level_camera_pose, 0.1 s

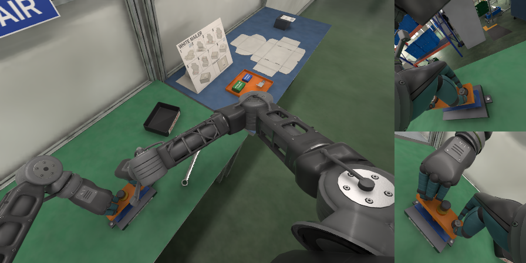R -220 585 179, 1 100 0, -93 1 36, 10, tips 15 28 124, 15 65 126, 7 42 69, -10 41 62. L -287 585 91, 1 100 1, -94 1 35, 11, tips 15 -28 124, 15 -65 125, 6 -44 74, -10 -41 66. Base. Camera 702, 0 83 55, 100 0 0
R445646295501600500407501536010t500500500i500500500m500500500r500500500 L428646273501600501406501535011t500500500i500500500m500500500r500500500 B500500500

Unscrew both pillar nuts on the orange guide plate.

R445646295500600500425500566010m499501502r500500501 L428646273500600500424500565011
